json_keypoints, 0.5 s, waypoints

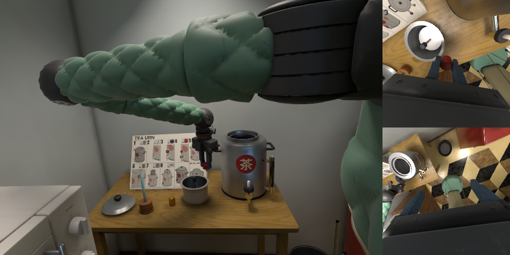R 687 1 704, 0 0 -100, 0 -100 0, 110. L 573 508 200, 0 0 -100, -50 -86 -1, 27. Base. Camera -262 317 595, 93 27 -25, 26 -96 -8
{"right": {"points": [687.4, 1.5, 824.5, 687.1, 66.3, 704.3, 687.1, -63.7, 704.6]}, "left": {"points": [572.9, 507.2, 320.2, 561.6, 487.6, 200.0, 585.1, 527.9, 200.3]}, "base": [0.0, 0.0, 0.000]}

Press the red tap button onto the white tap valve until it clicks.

{"right": {"points": [687.5, 0.9, 824.1, 687.2, 65.7, 704.0, 687.2, -64.3, 704.2]}, "left": {"points": [565.3, 358.8, 321.3, 563.0, 349.8, 201.2, 568.2, 369.1, 201.3]}}
